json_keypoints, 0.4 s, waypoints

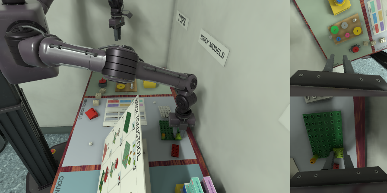R 559 -451 25, 0 -1 -100, 89 -45 0, 24. L 516 202 292, 0 0 -100, -78 -63 0, 25. Base. Camera 146 -841 642, 40 70 -59, 88 -47 4
{"right": {"points": [559.2, -449.8, 145.5, 539.5, -440.7, 25.4, 579.2, -460.6, 25.6]}, "left": {"points": [515.9, 202.4, 412.0, 498.5, 188.3, 292.0, 533.2, 216.4, 292.0]}, "base": [0.0, 0.0, 0.000]}

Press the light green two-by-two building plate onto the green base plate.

{"right": {"points": [557.2, -449.7, 132.9, 548.3, -445.8, 12.8, 566.2, -454.8, 12.9]}, "left": {"points": [515.1, 202.8, 412.2, 497.7, 188.7, 292.2, 532.5, 216.8, 292.2]}, "base": [-0.1, 0.1, 0.000]}
